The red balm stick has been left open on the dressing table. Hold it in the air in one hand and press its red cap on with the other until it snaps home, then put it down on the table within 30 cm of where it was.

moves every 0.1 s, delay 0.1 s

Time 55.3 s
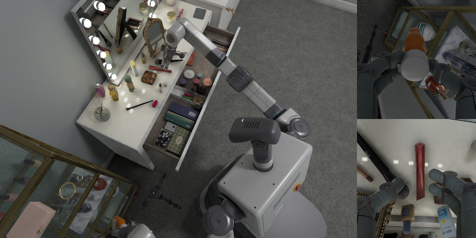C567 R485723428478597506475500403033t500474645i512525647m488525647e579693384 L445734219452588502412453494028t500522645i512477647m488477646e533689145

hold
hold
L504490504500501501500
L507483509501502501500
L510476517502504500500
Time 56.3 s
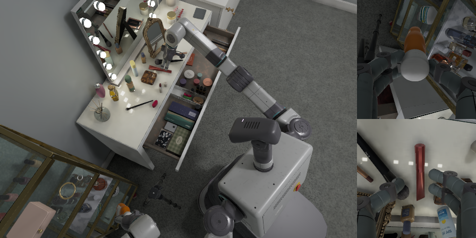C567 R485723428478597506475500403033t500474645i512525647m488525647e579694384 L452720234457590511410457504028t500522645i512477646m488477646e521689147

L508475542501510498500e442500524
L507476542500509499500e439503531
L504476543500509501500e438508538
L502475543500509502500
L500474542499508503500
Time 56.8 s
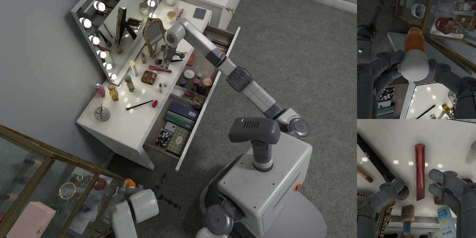C567 R485723428478597506475500403033t500474645i512525647m488525647e579694384 L456707259464591519411460521028t500522645i512477647m488477646e490690161

L499474543499507504500
L498475544499506504500
L498475544499506504500e464502564
L497476545498505504500e476487554
L497477545498504504500e484478547
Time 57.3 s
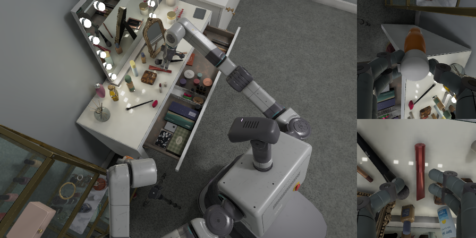C567 R485723428478597506475500403033t500474645i512525647m488525647e579694384 L454695283462590522416457534028t500522645i512477647m488477646e463696195

L497478546498503503500e489475546
L497482546497501501500e493474546
L497485548497499499500e496475548
L499487548497498497500e500476551
L500493548496495493500e503479550
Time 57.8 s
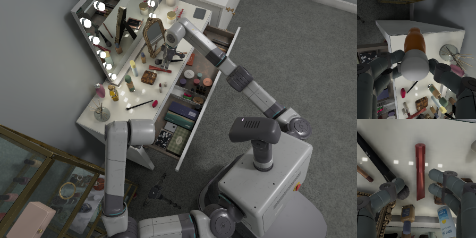C567 R485723428478597506475500403033t500474645i512525647m488525647e579694384 L451685309462591518418458539028t500522645i512477647m488477646e458682221

L502495550496493490500e507480554
L504502548496492488500e510485555
L505505546496491487500e513488551
L506506541497490487500e515491548
L506507535497491488500e515498543
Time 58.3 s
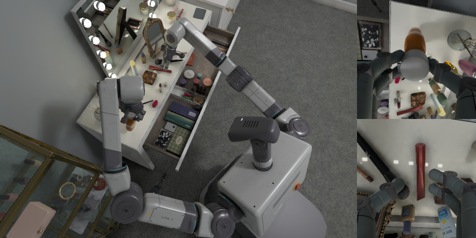C567 R485723428478597506475500403033t500474645i512525647m488525647e579694384 L452685335480598505407479530028t500522645i512477647m488477646e463671248

L505507528498493490500e514499537
L504508524498494492500e514500532
L504503518499496495500i500524491e512500526
L504500511499498497500e511499520
L502500505499499498500
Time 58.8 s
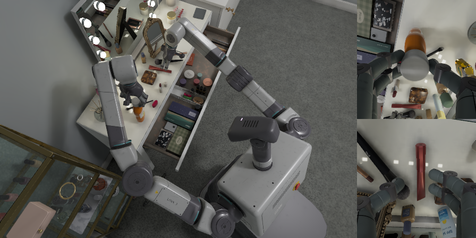C567 R485722428478597506475500403033t500474645i512525647m488525647e579694384 L455690351497600498402498518028t500522645i512477647m488477646e470669266

hold
L502500499
hold
L501498499
L502497498501500500500
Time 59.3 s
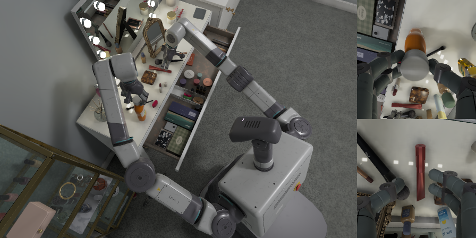C567 R485723428478597506475500403033t500474645i512525647m488525647e579693384 L455691352499600497402500517028t500522645i512477647m488477646e471669268

R503500497t500501500i500499500m500499500 L502498498
R502505496 L502502498501500499500
R502511496499500499500 L502506498501500499500e498504499
R502513495 L502506498502500500500e497503497
R503514495500501499500 L501504498e498502499
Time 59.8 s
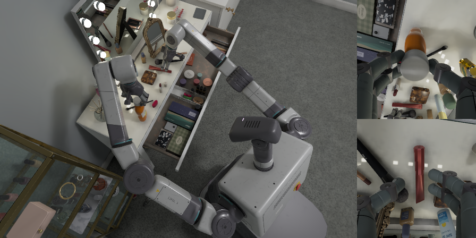C567 R485725428479598505475500403032t500475645i512524647m488524647e579696384 L456693352500600498402501517028t500522645i512477647m488477646e470670266

R503510496 L502501498e501498500
R502511497 L502501498e502498501
R501507497499500500500 L502499499e503497503
R501506497499500499500 L501501499t500486495i500512496m500511497
R501505499 Lt500501500i500501500m500501500
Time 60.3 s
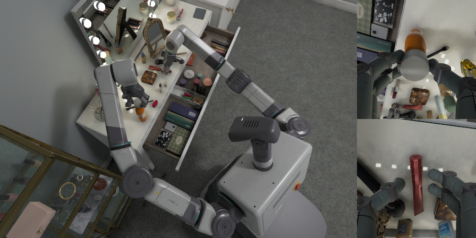C567 R485732426480598505475500403031t500475645i512524646m488524646e580701385 L456695351500600500401500517028t500522645i512477647m488477646e469669263

Li500499500m500499500
Lt500501500i500498500m500498500
Lt500501500i500498500m500498500
R501499499 Lt500502500i500497500m500498500
Lt500509500i500492500m500491500
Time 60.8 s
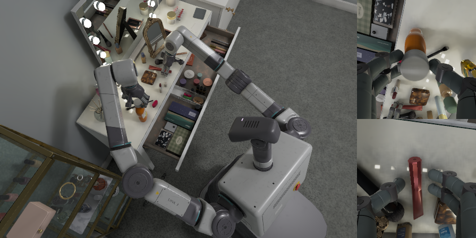C567 R485734426481598504475499403031t500475645i512524646m488524646e580701385 L456696352500600500401500517034t500525645i512474647m488475646e469669263

Lt500513500i500489500m500487500
R502499499 Lt500510500m500490500
Li500495500m500495500
hold
hold
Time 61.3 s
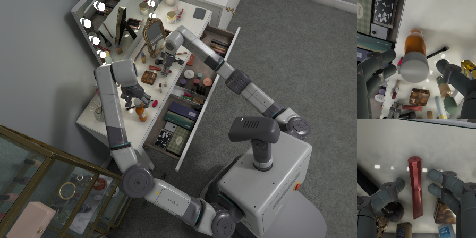C567 R485734426481598504475499403031t500475645i512524646m488524646e580701385 L456696352500600500401500517057t500537645i512463647m488463646e469669263

hold
Ri500501501
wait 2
Rt500505500i500496500m500495500 L502494499
Ri500495500 L502490498
Rt500505500m500495500 L503485498
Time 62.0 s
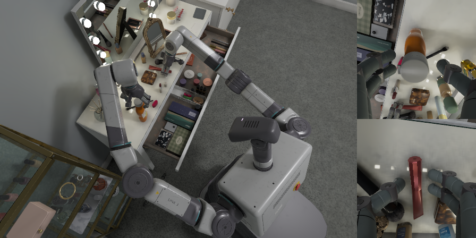C567 R485734426481598504475499403030t500476645i512524647m488523647e580701385 L456695351500600500401500517057t500537645i512463647m488463646e469669263

Rt500505500i500495500m500495500 L503482498
Rt500505500i500495500m500495500 L503482498
Rt500505500i500495500m500495500 L503485498
Rt500505500i500496500m500495500 L503488498
Rt500505500i500496500m500495500 L502491498
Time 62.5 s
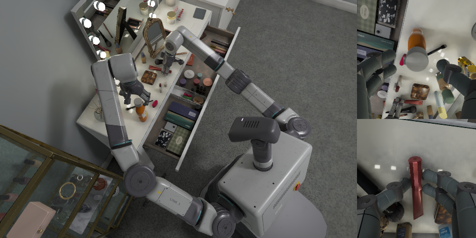C567 R485734426481598504475499403014t500484645i512516646m488515647e580701385 L457687351500600500401500517057t500537645i512463647m488463646e471665265

Rt500501500i500500501m500499500 L501495499
Rt500506497i500496498m500496498
Rt500511494i500492496m500492496
Rt500515493i500488495m500488495
Ri500489496
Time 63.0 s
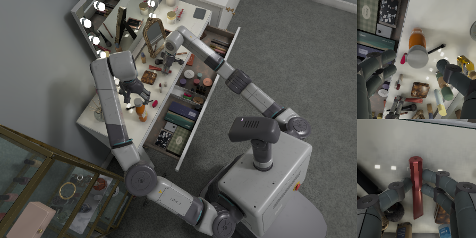C567 R485734426481598504475499403010t500486645i512515646m488513646e580701385 L457685351500600500401500517057t500537645i512463647m488463646e472664265

Rm500489496
L501498498
hold
hold
L502499499
hold
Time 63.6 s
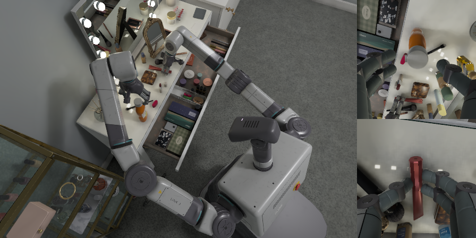C567 R485734426481598505475500403009t500487645i512515646m488513646e580701385 L457685350500600500401500517057t500537645i512463647m488463646e472664265

hold
R502494499 L507497496501502503500t500495500i500506500m500506500e500497498
R502489498 L515495493501504507500t500489500i500511500m500511500e500491490
R504483496501503501500 L524493491502506512500t500488500i500512500m500512500e500487485
R506484494501507501500 L530496491502507515500t500498500i500502500m500502500
